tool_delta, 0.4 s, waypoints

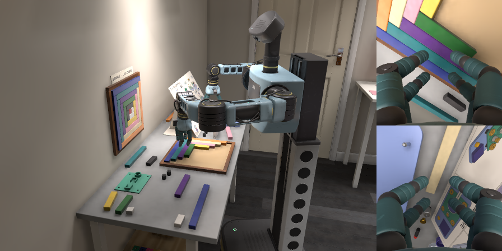R 136 583 1699, -1 100 0, -100 -1 -9, 28, tips 19 -22 131, 19 22 131, -19 22 131, -19 -22 131. L -33 600 1271, -6 97 22, 26 23 -94, 29, tips 18 23 131, 19 -22 131, -19 -22 131, -19 22 131. Base. Camera 675, -1 38 92, 100 1 0

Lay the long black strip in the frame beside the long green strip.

R500500500t500500500i500500500m500500500r500499500 L403519495483489433501t500500500i500500500m500500500r500500500 B500500500
